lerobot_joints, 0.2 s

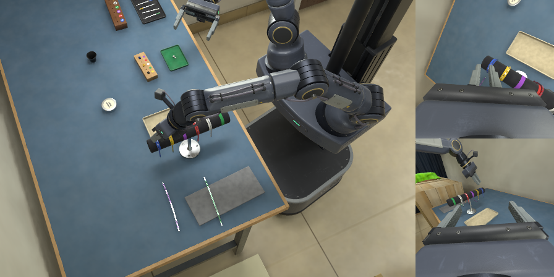R joints 45 4 -22 127 76 87 29, 353 -351 233, 84 54 -7, 54 -84 4, 110. L joints -35 58 -17 48 6 54 122, 668 -96 203, 40 -33 -86, -91 -24 -33, 18. Torso joints 413. Camera 943 488 1402, -29 -36 -89, -80 60 2
{"right_j1.pos": 45.5, "right_j2.pos": 3.7, "right_j3.pos": -21.7, "right_j4.pos": 127.0, "right_j5.pos": 75.7, "right_j6.pos": 86.6, "right_j7.pos": 29.1, "right_grip.pos": 100, "left_j1.pos": -34.7, "left_j2.pos": 58.1, "left_j3.pos": -17.3, "left_j4.pos": 47.7, "left_j5.pos": 5.9, "left_j6.pos": 53.9, "left_j7.pos": 121.7, "left_grip.pos": 16, "t1.pos": 412.8}

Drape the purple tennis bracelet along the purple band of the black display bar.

{"right_j1.pos": 45.5, "right_j2.pos": 3.8, "right_j3.pos": -21.7, "right_j4.pos": 126.9, "right_j5.pos": 75.7, "right_j6.pos": 86.6, "right_j7.pos": 29.2, "right_grip.pos": 100, "left_j1.pos": -27.5, "left_j2.pos": 56.2, "left_j3.pos": -13.8, "left_j4.pos": 50.9, "left_j5.pos": 10.3, "left_j6.pos": 53.1, "left_j7.pos": 117.6, "left_grip.pos": 16, "t1.pos": 412.8}
